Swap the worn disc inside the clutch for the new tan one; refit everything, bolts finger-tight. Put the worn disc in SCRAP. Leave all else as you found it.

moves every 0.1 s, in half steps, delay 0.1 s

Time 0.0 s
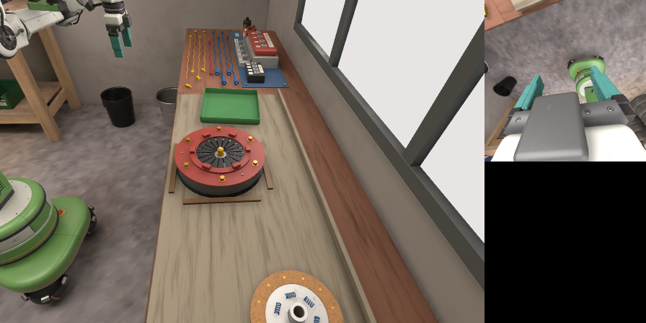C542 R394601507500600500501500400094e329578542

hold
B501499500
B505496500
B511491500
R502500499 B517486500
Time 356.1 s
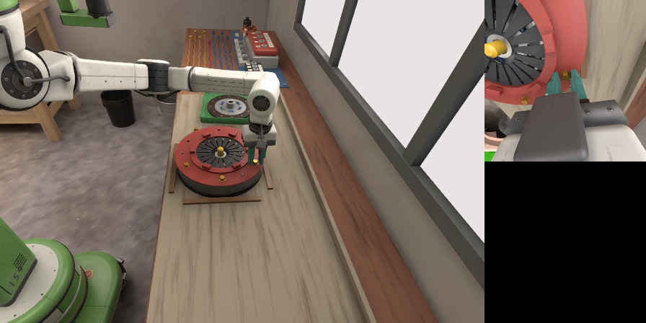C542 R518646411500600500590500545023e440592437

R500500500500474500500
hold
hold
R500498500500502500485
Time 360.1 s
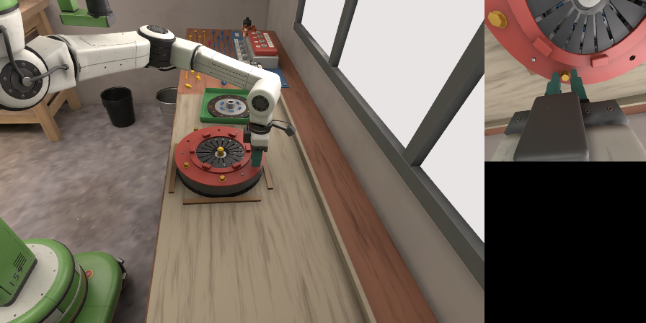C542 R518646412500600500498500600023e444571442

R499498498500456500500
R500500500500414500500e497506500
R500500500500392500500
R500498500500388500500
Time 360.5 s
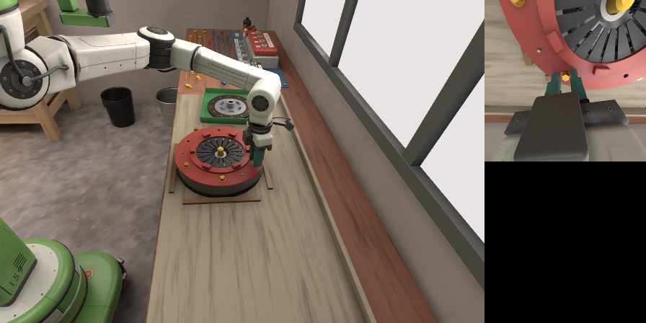C542 R518646411500600500450500586023e443572442

R500498500500388500500e497508500
R500500500500388500500
R500500500500388500500
R500500500500388500500e497508500
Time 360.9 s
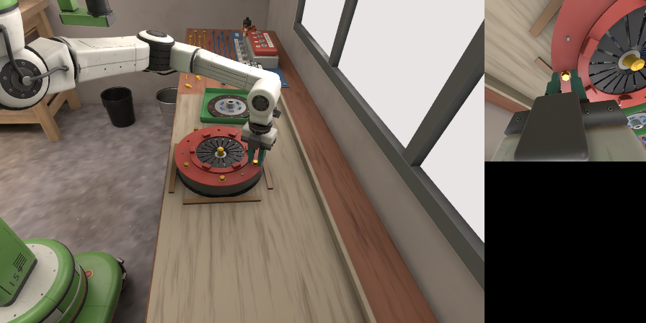C542 R518646411500600500403500524023e443575442

R498498501500388500500
R500498500500388500500
R500500500500388500500e500512497
R499500498500388500500
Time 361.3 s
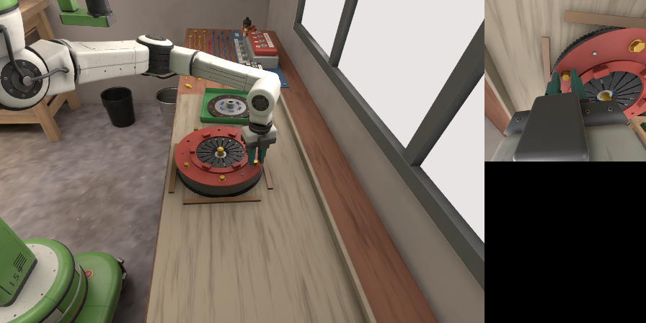C542 R518646411500600500416500446023e442577442

R497500500500390500500
R500498500500390500500e496512498
R500498500500388500500
R500500500500388500500
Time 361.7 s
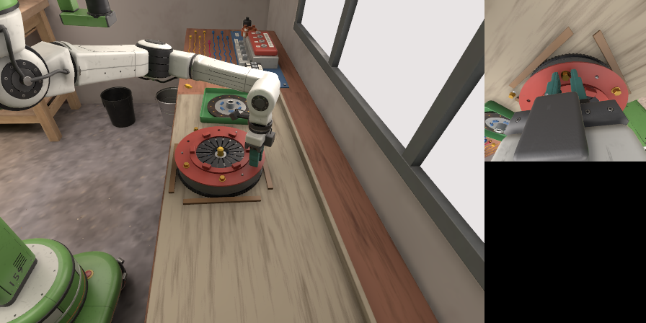C542 R518646412501600500480500402023e441580441

R499500498498388501500e499516496
R500500500498388501500
R500498500500388500500
R500500500500388500500e499514496
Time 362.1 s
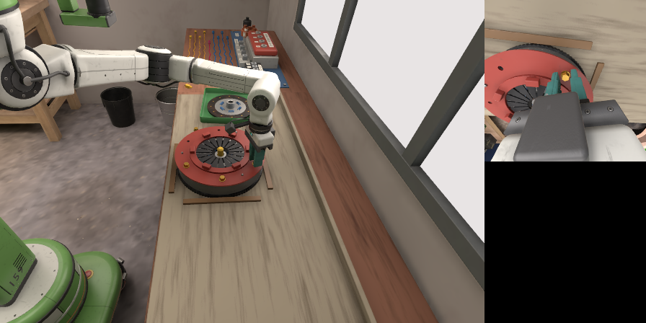C542 R518646412500600500565500424023e441584440

R500500500500388500500
R500498500500388500500
R499498498500388500500
R499500498500388500500e499518493
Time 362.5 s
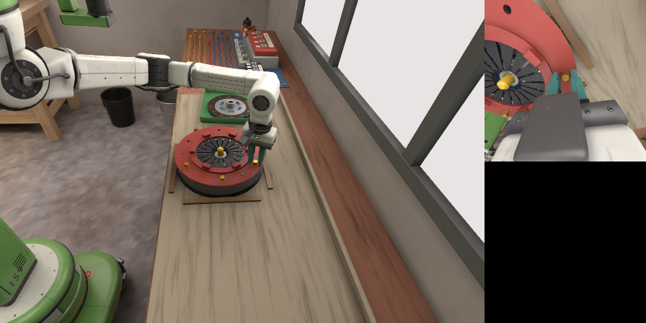C542 R518646412500600500599500484023e440588439

R500500500500388500500
R500500500500396500500
R500498500500434500500
R499498498500474500500
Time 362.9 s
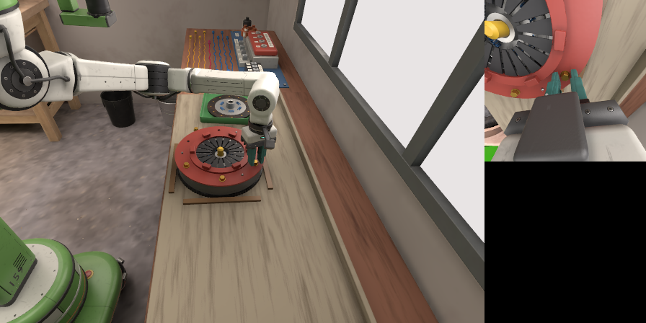C542 R518646412500600500587500550023e440592437

hold
R500500500
hold
R500500500500500500485
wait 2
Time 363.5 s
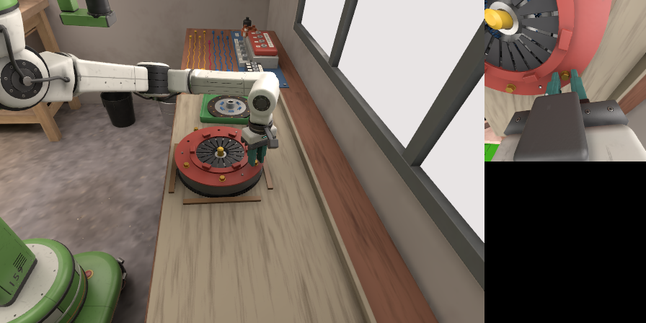C542 R518646412500600500585500552023e440592437

hold
hold
hold
R500500500500524500500
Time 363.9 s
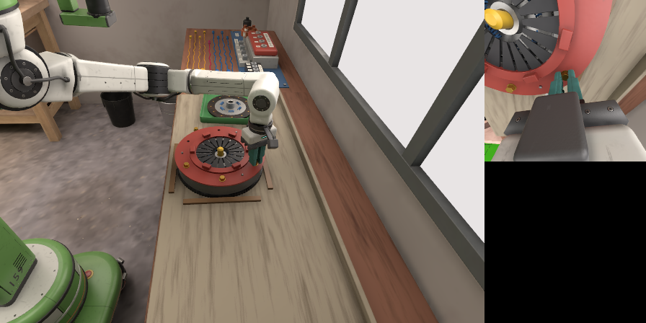C542 R518646411500600500586500551013e440592437

R500500500500568500500e502480509
R500500500500600500500
R500500500500610500500
R500500500500612500500e504476507
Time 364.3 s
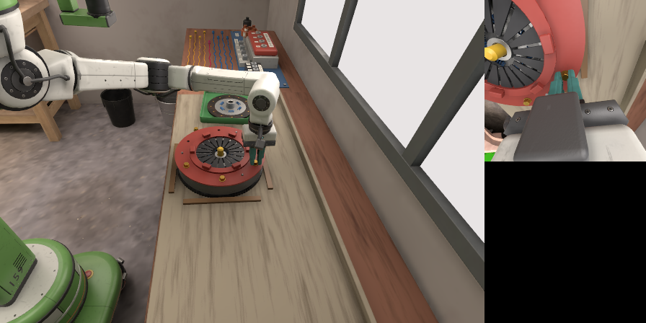C542 R518646411500600500599500484013e440589439

R500500500500612500500
R500500500502612499500
R500500500502612499500e504478507
R500500500500612500500
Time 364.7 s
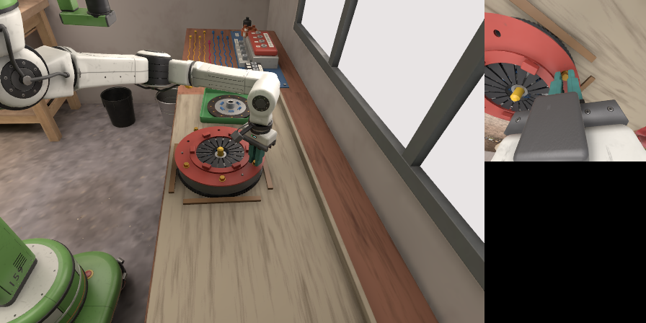C542 R518646411500600500556500417013e441584440

R500500500500612500500
R500500500500612500500e504480505
R500500500500612500500
R500500500500612500500
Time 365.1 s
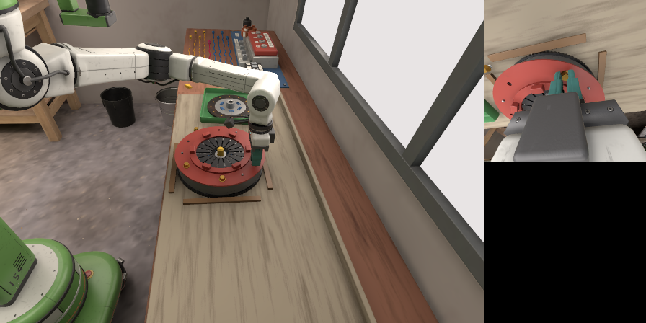C542 R518646411500600500489500401013e441580441

R500500500500610500500e505482503
R500500500500612500500
R500500500500612500500
R500500500500612500500e504484502
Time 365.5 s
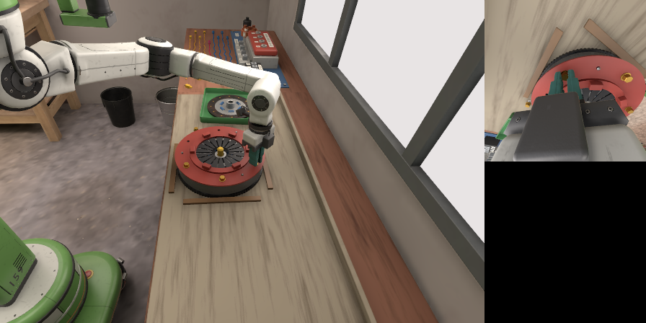C542 R518646412500600500421500439013e442577442

R500500500500612500500
R500500500500612500500
R500500500500612500500e501490502
R500500500500612500500
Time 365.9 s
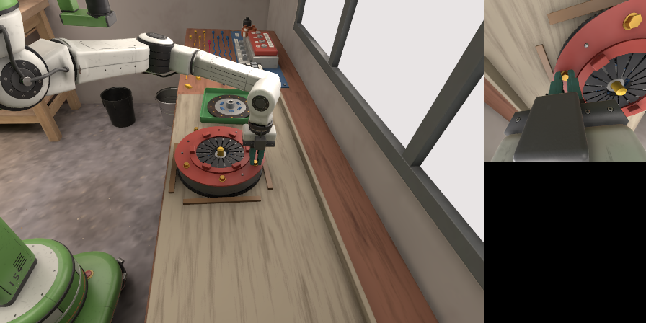C542 R518646412500600500401500515013e443574442

R500500500500612500500e506484500
R500500500500612500500
R500500500500612500500
R500500500500612500500e501490502
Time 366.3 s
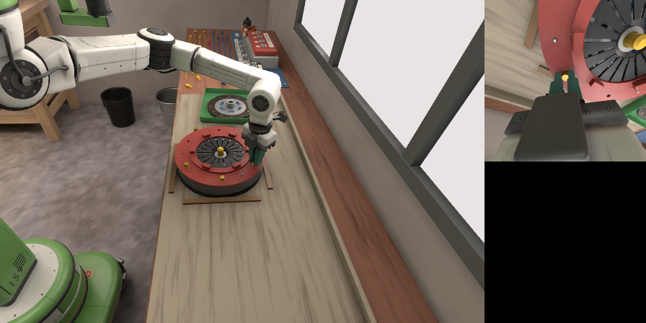C542 R518646411500600500451500587013e443572442

R500500500500612500500
R500500500500588500510
R500500500500544500500
R500500500500512500500
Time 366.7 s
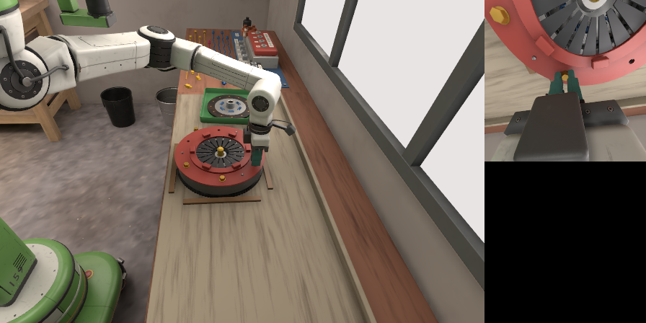C542 R518646411500600500498500600013e444571442

hold
hold
hold
R500498500500476500500
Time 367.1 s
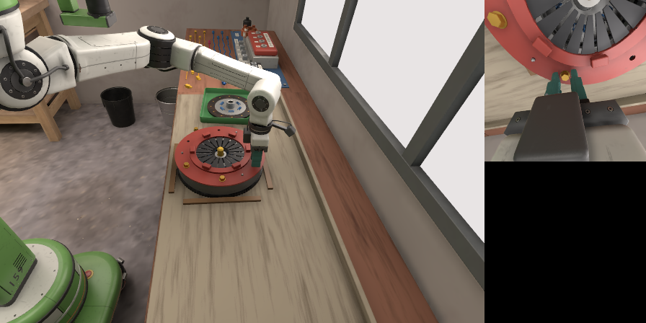C542 R518646412500600500498500600023e444571442

R500498500500436500500e500498500
R500500500500404500500
R499500498500392500500
R499500498500390500500e497510500
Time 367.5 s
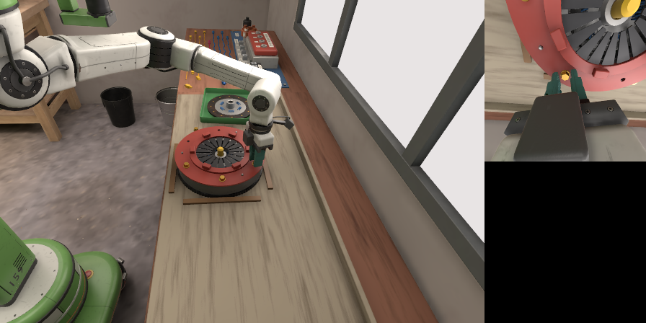C542 R518646411500600500435500576023e443572442

R500498500500392500500
R500498500502392499500
R500500500500390500500e497508500
R500500500500390500500
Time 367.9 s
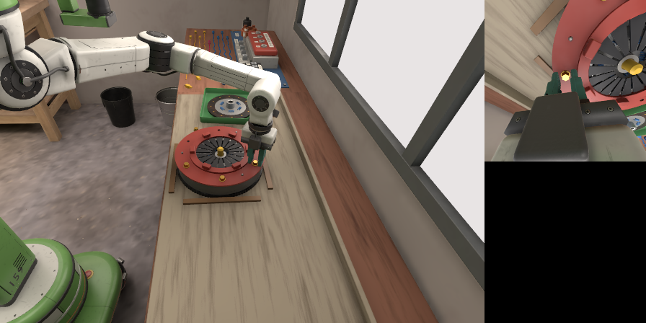C542 R518646411500600500402500518023e443574442

R500498500500392500500
R500498500500392500500e496512498
R500500500500390500500
R500500500500390500500e499510498
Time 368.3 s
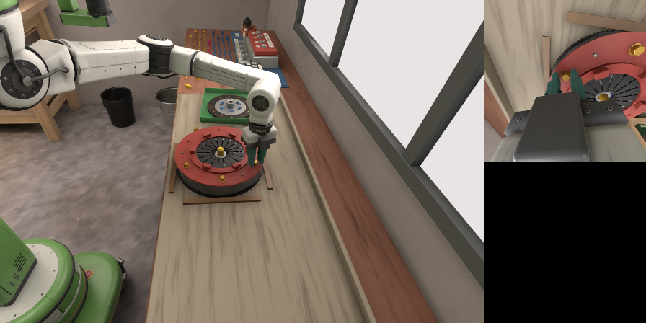C542 R518646412500600500418500443023e442577442

R497500500500392500500
R498498501500392500500
R500500500500390500500e499514496
R500500500500414500500
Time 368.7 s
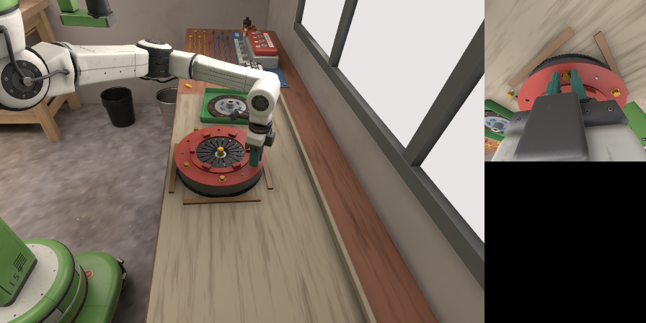C542 R518646412500600500491500400023e441580441

R500498500500456500500
hold
hold
hold
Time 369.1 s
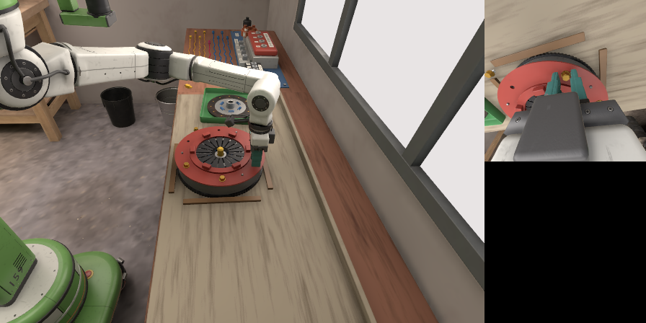C542 R518646412500600500502500400023e441580441

R499500498500500500484
hold
hold
hold
hold
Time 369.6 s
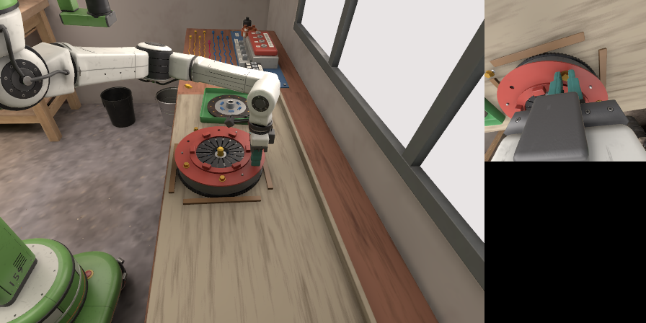C542 R518646411500600500502500400013e441581441

hold
R500500500500522500500
R500500500500562500500
R500500500500590500500e507484502
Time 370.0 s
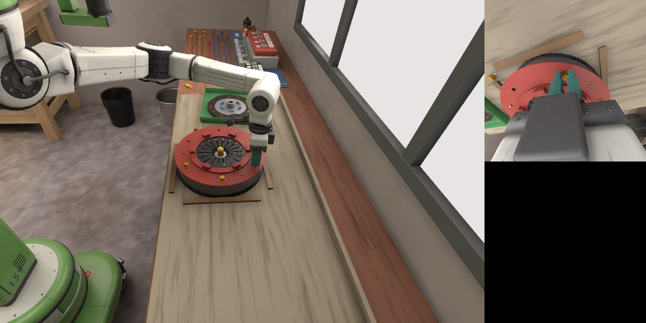C542 R518646411500600500482500402013e441580441

R500500500500600500500
R500500500500602500500
R500500500500602500500e504484502
R500500500500602500500
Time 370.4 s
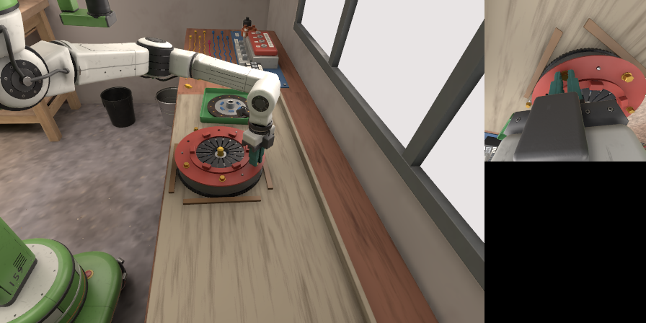C542 R518646411500600500421500438013e442577442

R500500500500602500500
R500500500500602500500
R500500500500602500500e504486502
R500500500500602500500
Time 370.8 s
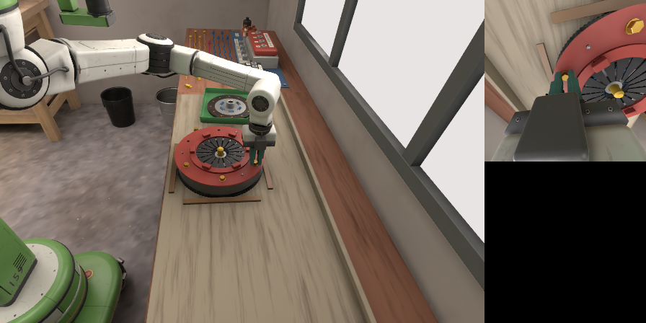C542 R518646411500600500400500507013e443575442

R500500500500602500500
R500500500500600500500e501488502
R500500500500600500500
R500500500500588500500
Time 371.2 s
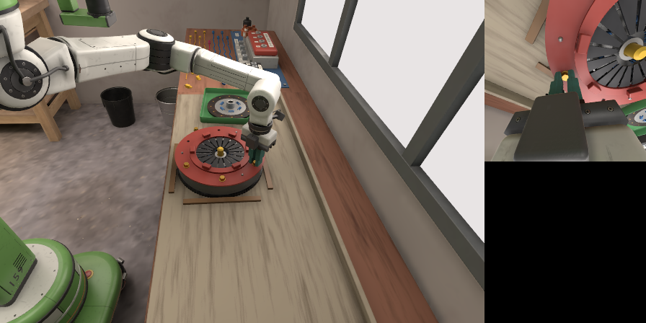C542 R518646411500600500430500571013e443572442

R500500500500562500500
R500500500500542500500
R500500500500534500500
R500500500500526500500e503492500
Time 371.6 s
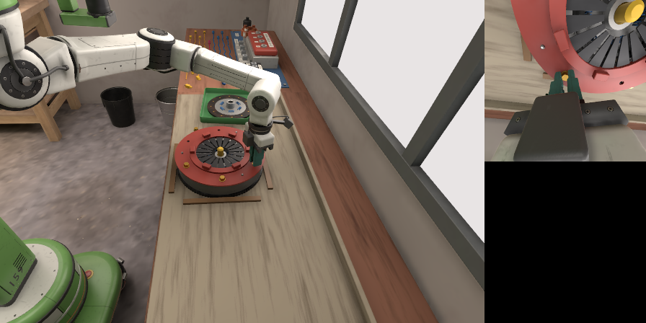C542 R518646411500600500462500593013e443572442

R500500500500514500500
hold
hold
R500500500500502500511
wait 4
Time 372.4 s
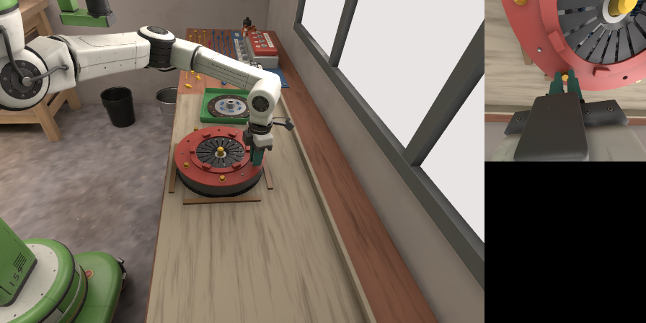C542 R518646411500600500465500594013e444571442

hold
hold
hold
R500498500500498500500
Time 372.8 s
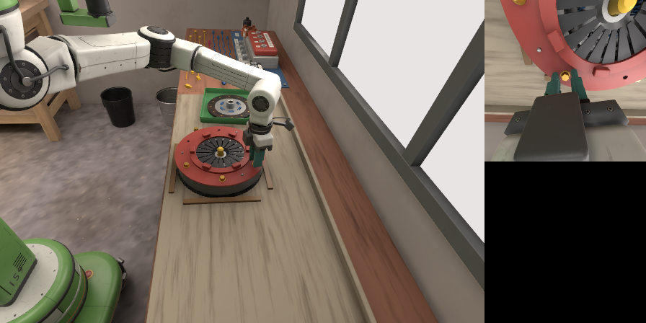C542 R518647412500600500466500594024e444571442

R500492500500480500500
R500484500500454500500
R500482503500426500500
R501482507500404500500e497496503
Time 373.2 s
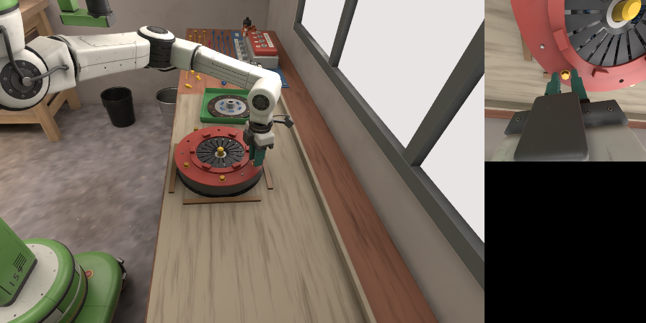C542 R518644412500600500439500579024e443571443

R500482513500394500500e495494504
R500482521502392499500e490498506
R500488534500392500500e485502507
R502494548500392500500e485502507
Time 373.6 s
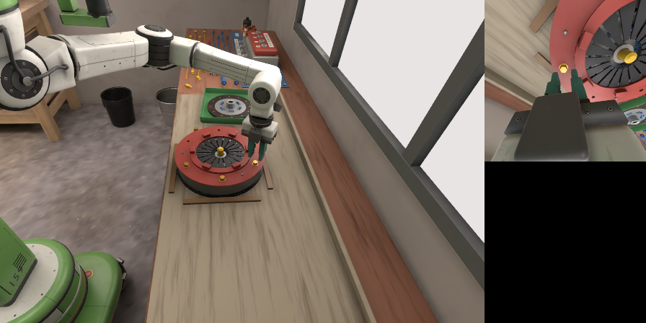C542 R518641415500600500403500524024e441571444

R502498558500392500500e487506506
R503500563500392500500e487506506
R501500567500392500500e487504506
R501500570500392500500e491500505
